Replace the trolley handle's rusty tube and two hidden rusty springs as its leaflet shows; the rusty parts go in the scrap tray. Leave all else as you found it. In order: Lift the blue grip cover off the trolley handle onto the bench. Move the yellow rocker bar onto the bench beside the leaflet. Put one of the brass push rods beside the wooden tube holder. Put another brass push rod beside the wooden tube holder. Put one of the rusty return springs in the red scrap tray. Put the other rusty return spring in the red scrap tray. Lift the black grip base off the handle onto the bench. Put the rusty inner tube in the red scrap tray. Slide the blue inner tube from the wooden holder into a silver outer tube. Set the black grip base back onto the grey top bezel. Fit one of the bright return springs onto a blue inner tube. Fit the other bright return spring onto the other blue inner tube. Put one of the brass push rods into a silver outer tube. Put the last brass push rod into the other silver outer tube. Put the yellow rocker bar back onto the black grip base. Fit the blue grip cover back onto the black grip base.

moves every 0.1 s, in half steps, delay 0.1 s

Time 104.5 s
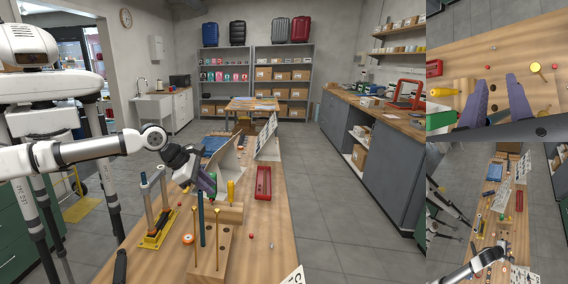C520 R498587393564575517494526404024e376550352

R483506532481472489500
R484508534481472489500
R481508535481474489500
R480508537485476491500
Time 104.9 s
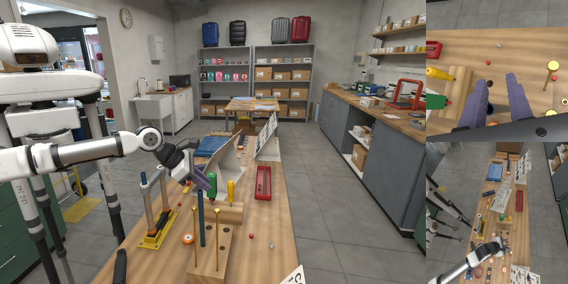C520 R495589400566572519516511402024e374551351

R483510532489482495500
R487508523493490497500
R494504513496496498500
R498502504
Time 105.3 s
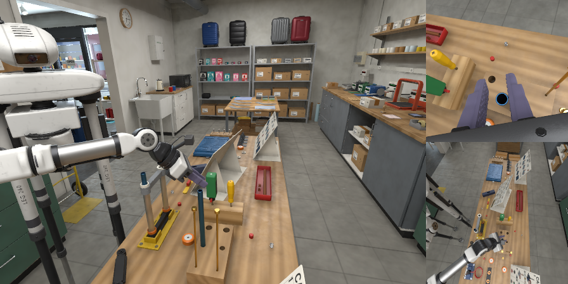C520 R491590406567571521529500404024e372551350

hold
hold
R500500500500500500514
hold
hold
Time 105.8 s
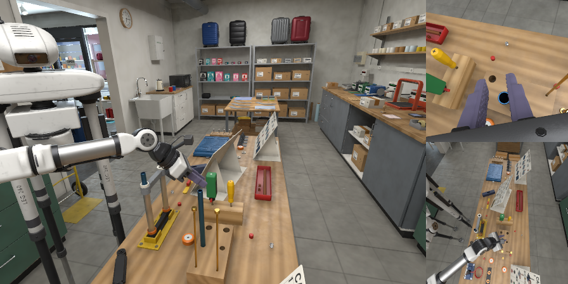C520 R491591407567571521530500404024e372551350

hold
hold
hold
R498504499
R496530494
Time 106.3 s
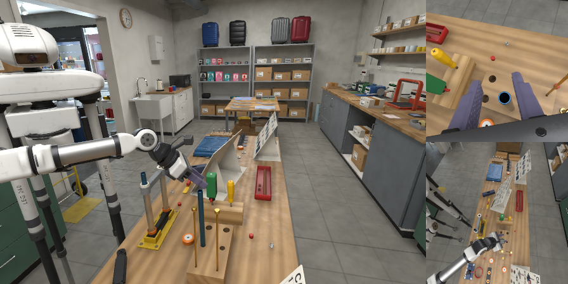C520 R491591407567571521530500405038e372551350

R492556489
R493556492
R497538496
R500518500
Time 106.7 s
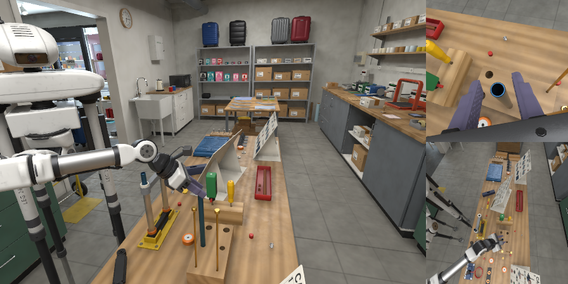C520 R490600405567571521530500404038e371555349

hold
hold
hold
R500500500500498500462
hold
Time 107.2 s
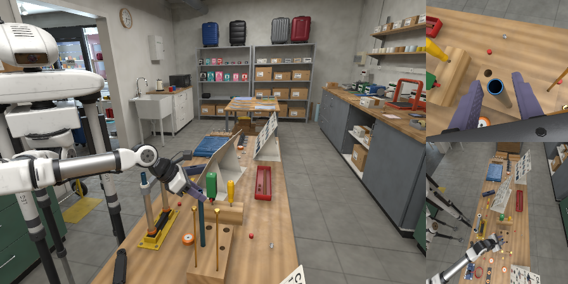C520 R490602405567571521530500404038e371556349

hold
hold
hold
hold
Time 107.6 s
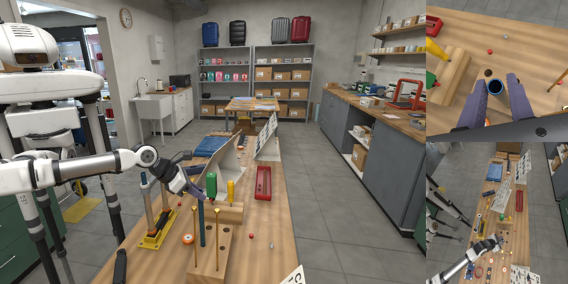C520 R490602405567571522530500405018e371556349

hold
hold
R500496500
R500490500
R500474500
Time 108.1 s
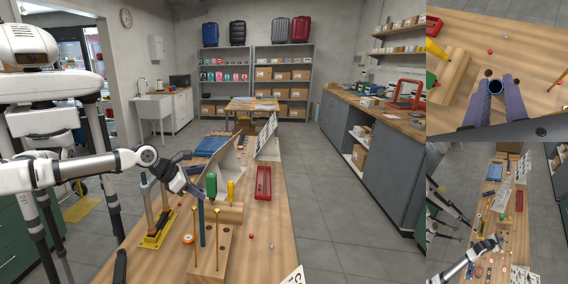C520 R490601405567571522530500405017e371556349

R500454500
R501430498
R501408498
R497394507500494500500
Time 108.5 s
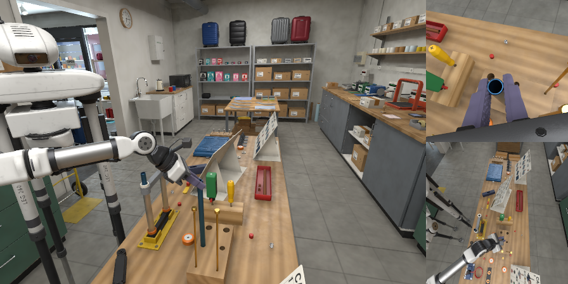C520 R490590405567571522530500405017e371552350

R491392520500482500500
R482398534501472498500
R474402545501464498500
R466406555500462500500
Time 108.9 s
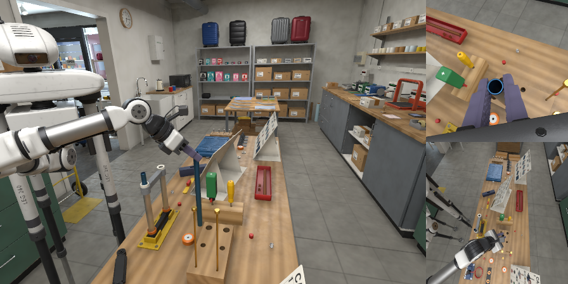C520 R487567410563571531544500410017e371548351

R460410561500462500500
R458416566500462500500
R454422571500460500500
R450426574502460501500
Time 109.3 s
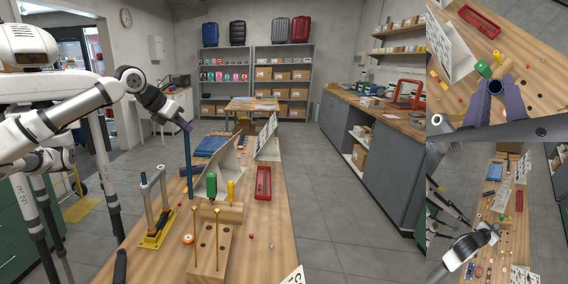C520 R478548424552571548568500427017e376546353

R447432577502462501500
R443438579501462498500
R440444582501462498500
R438450586502462501500
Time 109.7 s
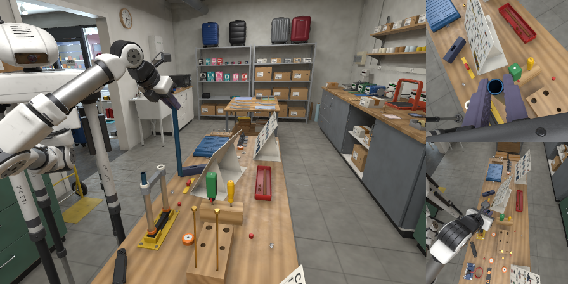C520 R465534440536571561586499449017e384543357

R434458589502460501500
R441482579500466500500
R456514557500474500500
R472532536500484500500
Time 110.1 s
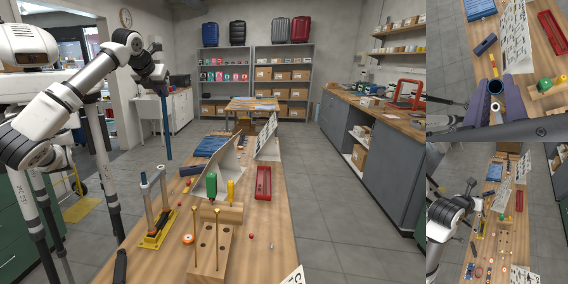C520 R452528458519571568596499474017e393540363

R489536515
R496526503
hold
R501502498
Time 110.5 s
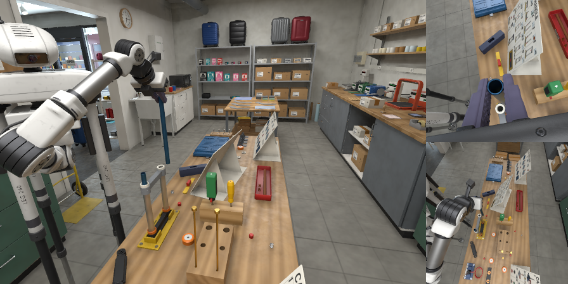C520 R450534461516571569598499478017e394544362

hold
hold
R480504506
R460508510
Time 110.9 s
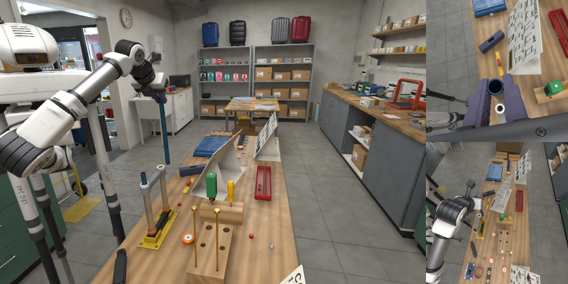C520 R450534461516571569598500478017e394544361

R457506511
R468504507
R483502503
R495500502
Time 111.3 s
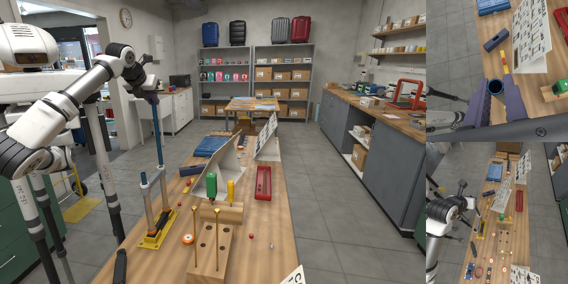C520 R442536463516571569598499478017e391545359

hold
R500500500
hold
R500502500
R498504499
R498508499
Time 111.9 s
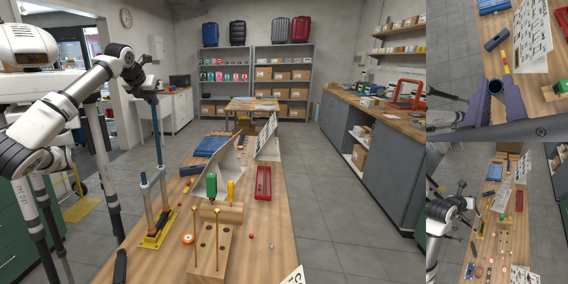C520 R441536463516571569598500478017e391545359

R501510498
R500510500
R500510500
R500512500
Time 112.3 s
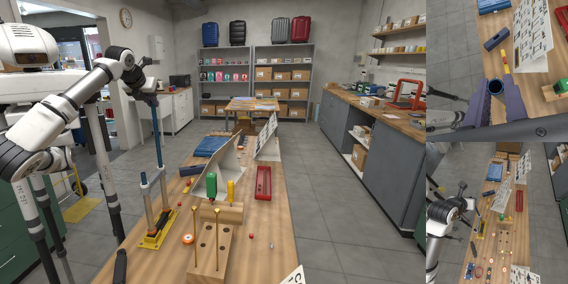C520 R441538463516571569598500478017e390546359

R500512500
R500510500
R500506500
hold
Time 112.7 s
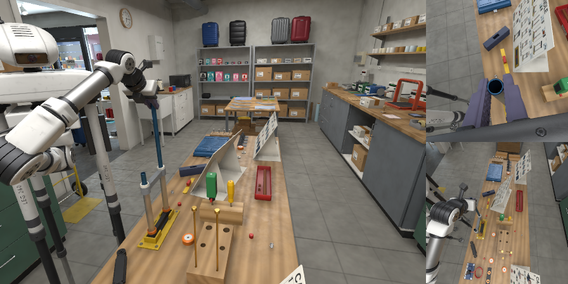C520 R441540463516571569598499478017e390547358

hold
R499548502
R501594503499498502500
R502612501
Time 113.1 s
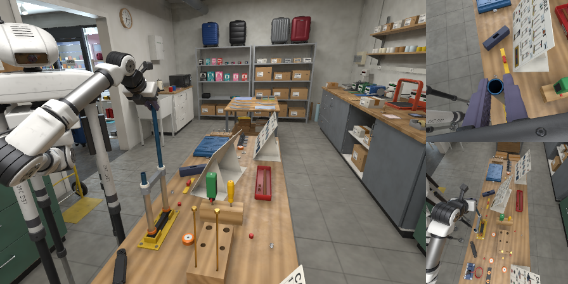C520 R441544463516571569598499478017e390549357

R500612500
R497612501
R498610499
R498610499
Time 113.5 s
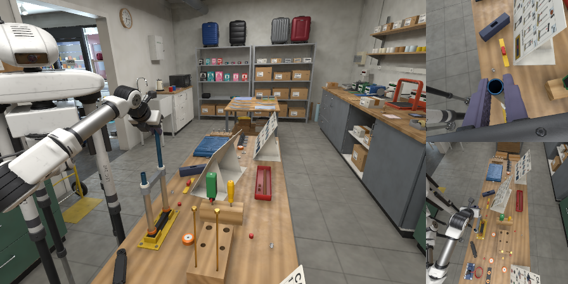C520 R442569463515571569598500479017e387562352

R498608499
R497588501
R497566501
R498544499
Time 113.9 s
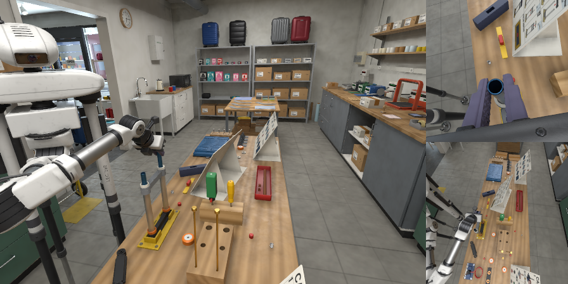C520 R442591463515571569598500478017e385572349

R498528499
R500512500
hold
hold
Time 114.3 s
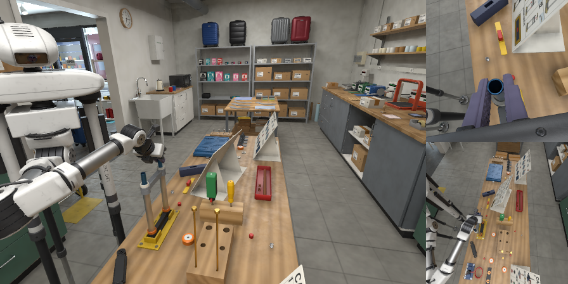C520 R442597463516571569598500478017e384575349

hold
R500500500500500500500
hold
hold
hold
R500500500
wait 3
R500500500500500500540
R500500500500500500540
R500500500500500500540
R500500500500500500540
R500500500500500500540
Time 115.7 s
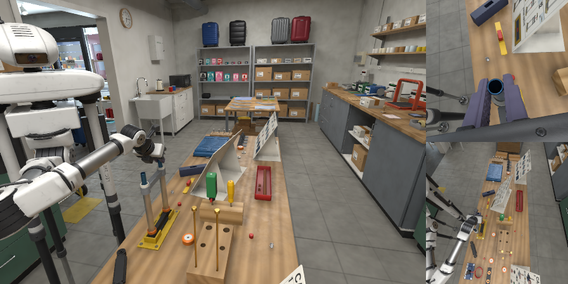C520 R442597463516571569598500478021e384575349

R500500500500500500532
hold
hold
R500494500
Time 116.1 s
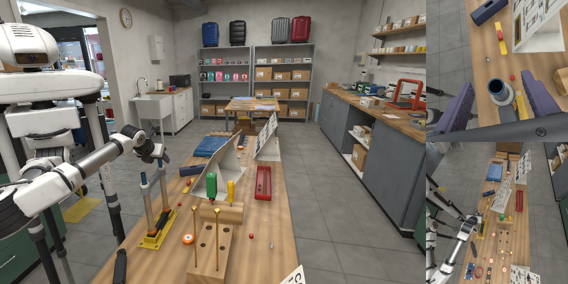C520 R442597463516571569598500478060e384575349

R500476500499500502500
R502456492497498501500
R503446461489494499500
R503446427482488500500
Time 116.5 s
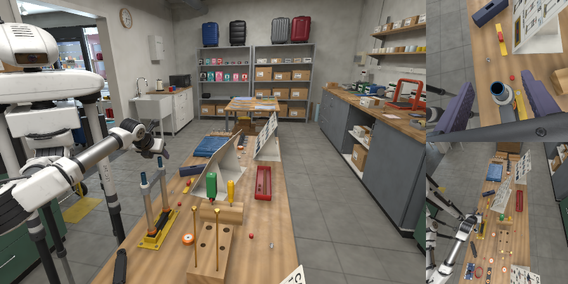C520 R442591461515572568598500479060e384573349

R504462402480486500500
R502480393480486500500
R498496386482488500500
R496508386482490500500
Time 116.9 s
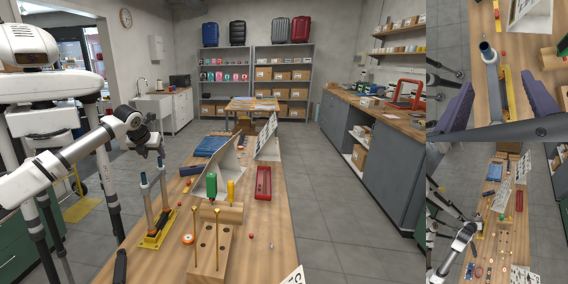C520 R442584441509581558599497489060e378569348

R493520388483490499500
R489530391485490500500
R485542396484490501500
R482554401484490501500
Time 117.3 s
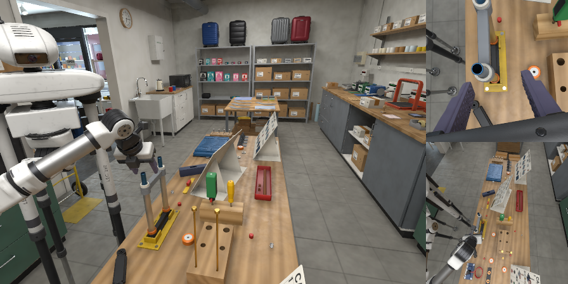C520 R440588417506587549600495496060e367573345

R477568412485490500500
R473578421485492500500
R468588436485492500500
R465594453485490500500
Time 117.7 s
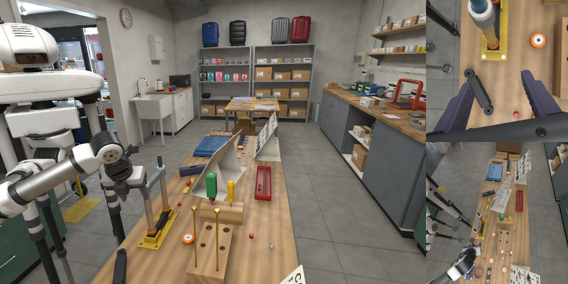C520 R435603399504592539600495503060e356581344

R462598467482488500500
R463600480480488500500
R461602493480488500500
R460600501480488500500
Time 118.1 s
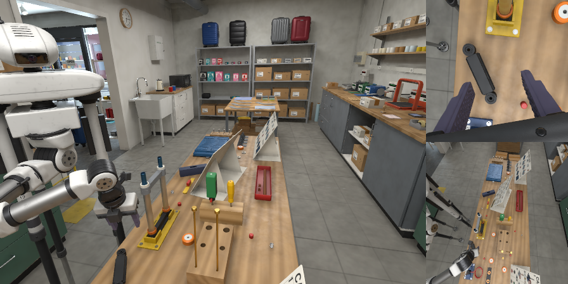C520 R427625393501596528599495513060e346590345

R462598511478486499500
R463596518477486498500
R465586523477486498500
R469572523478486499500e503516504
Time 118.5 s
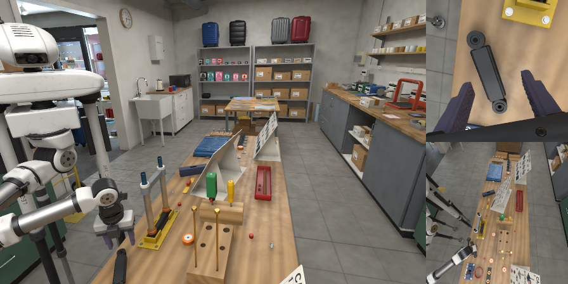C520 R419646395500599512597498523060e340596346

R478550518483488499500e508514502
R488532512489492499500
R495514506494498499500
hold
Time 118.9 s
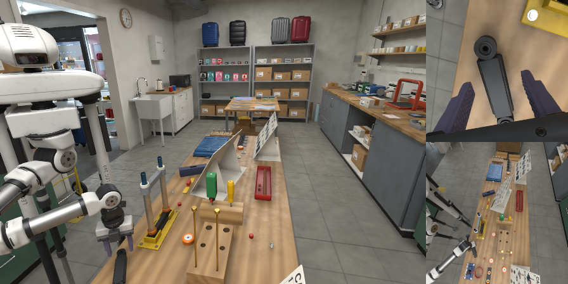C520 R415656399500600501595500530060e341599347

R500500500500500500500
hold
hold
R502514472
R506530450
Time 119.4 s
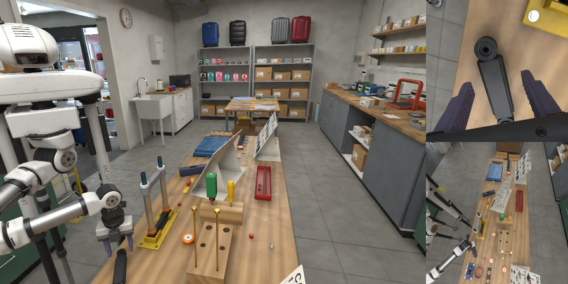C520 R415657399500600500595500530060e341599346

R503542455
R502548477500498500500
R502540492
R501526498e500514504
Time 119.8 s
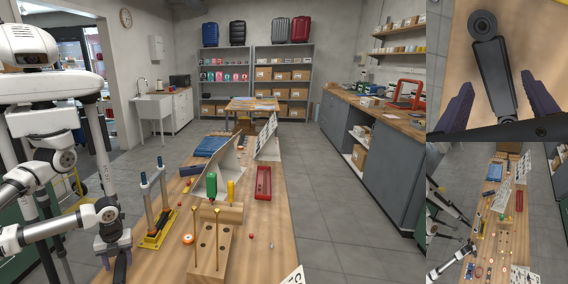C520 R416665390500600500595500531060e336600348

R500512500e498512504
hold
R500500500
hold
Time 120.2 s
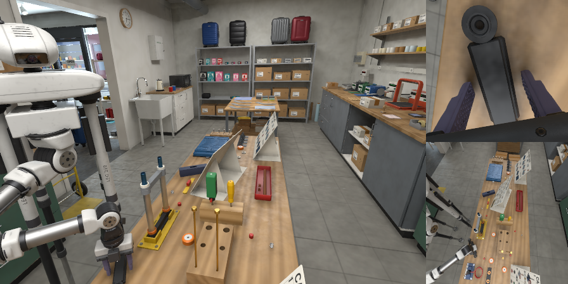C520 R416668390500600500595500531060e336602348

R500500500500500500460
R500500500500500500460
R500500500500500500460
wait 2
R500500500500500500460
R500500500500500500490
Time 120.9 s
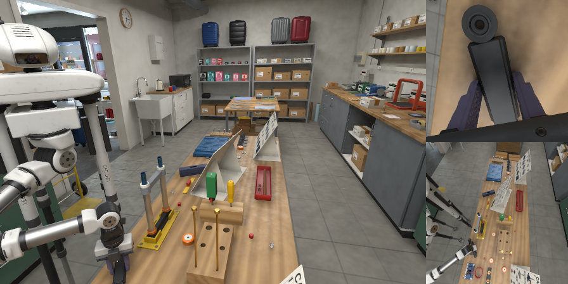C520 R416668390500600500595500531039e336602348

R500500500500500500490
R500496500500500500490
R500476500
R500448500500502500500
R501422498500506500500
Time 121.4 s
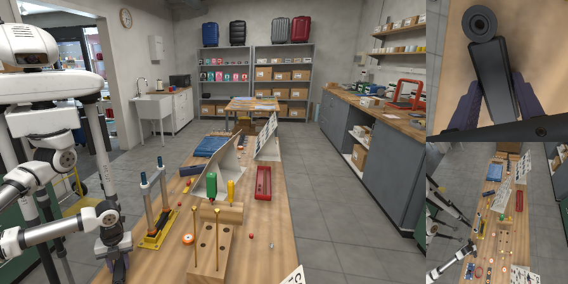C520 R416665390500600500595500531039e336601348

R503402499500510500500e506462492
R502394501499514502500e511458490
R502394501499518502500e511456490
R504394502500520500500e517444492
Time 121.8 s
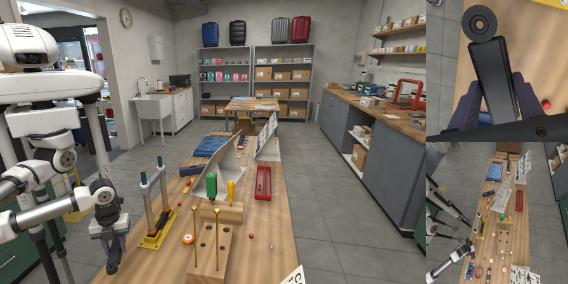C520 R416644390500600500597500523039e337593346

R505394504500520500500e515410492
R506394511500518500500e515402496
R509394518502518501500
R510400527502518501500
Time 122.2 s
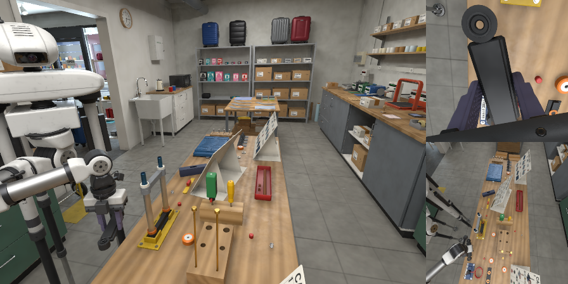C520 R417621392500600499600500509039e340576345

R512400532500518500500e528408511
R513406543500516500500e528392520
R516410556500516500500e538404522
R519422568500514500500e560436517
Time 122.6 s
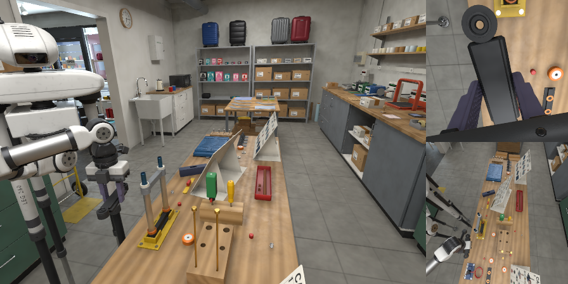C520 R419600401500600499600500496039e346557347

R522434576502514501500e573448519
R523450588502512501500
R524462595500512500500e588454530
R523476601501510498500e603476530
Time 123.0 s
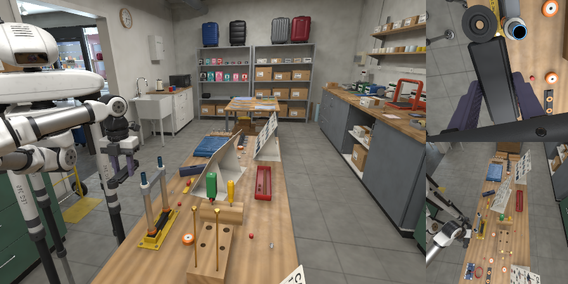C520 R424587418499600500599501486039e361543352

R523488601501508498500e618500531
R522500603500506500500e624508538
R521510602500506500500e623514549
R518516594e600504551
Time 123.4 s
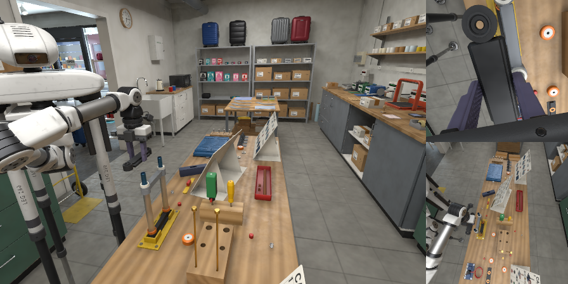C520 R429585440499600499598500480039e386541359

R516518580e583506550
R512514559e566518538
R507512536e544518525
R505506518e519506511
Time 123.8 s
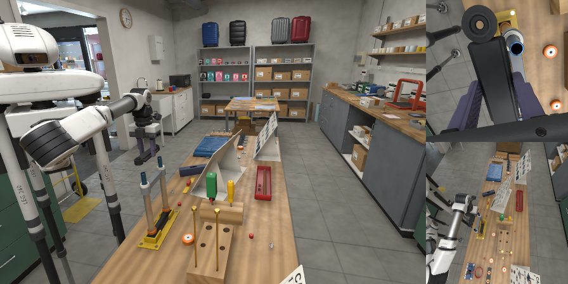C520 R432588456500600500598500480039e405543369

Re504500502
R500500500500502500500
hold
R500500500500500500500
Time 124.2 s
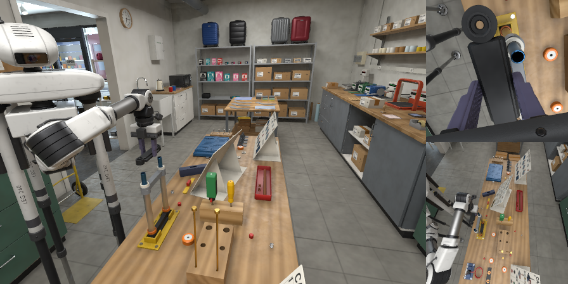C520 R432589457500600500598500479039e407543371

R501500494
R510502469
R522504444
R524504439
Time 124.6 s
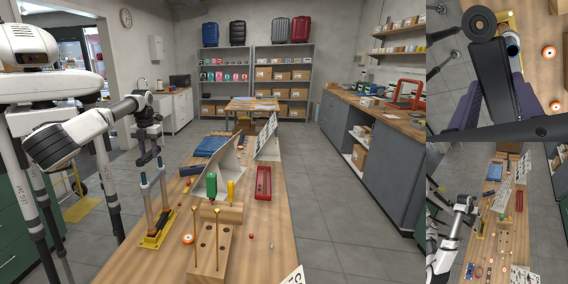C520 R433589453500600500598500479039e406544369

R520504448
R512502470
hold
hold
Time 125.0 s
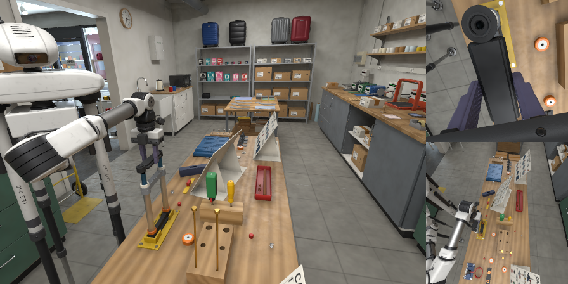C520 R437590444500600500598500479039e400549363

hold
R500502500
R500508500
R500510500
R500510500
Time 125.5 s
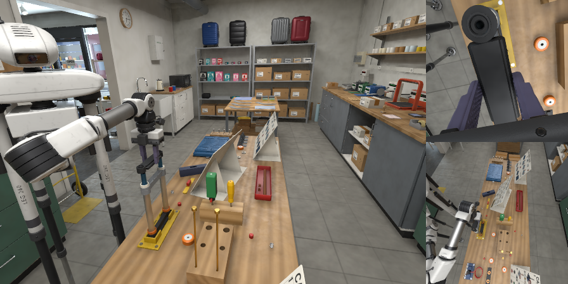C520 R437591444500600500598500479039e400549363

R499510502
R500500500
hold
hold
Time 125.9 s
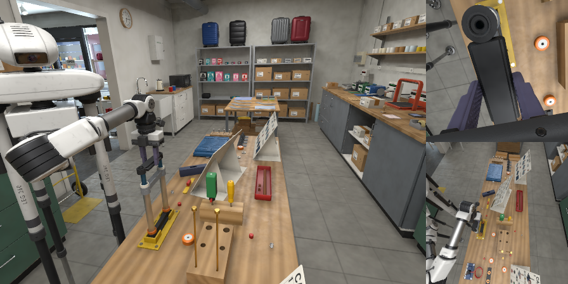C520 R437592444500600499598500479039e401549363

hold
hold
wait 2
R499498502
R499494502
